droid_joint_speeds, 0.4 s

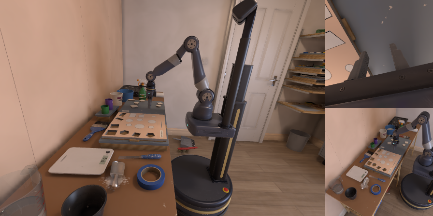R joints 3 29 98 1 53 -1, 464 -20 112, 1 1 -100, -6 -100 -1, 45. Torso joints 433. Base. Camera 414 1051 484, -4 -94 -34, -100 2 7

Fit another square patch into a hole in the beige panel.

[0.59, -0.10, 0.17, -0.01, -0.05, -0.19, 0.59, 0.000, 0.000, 0.000, 0.000]
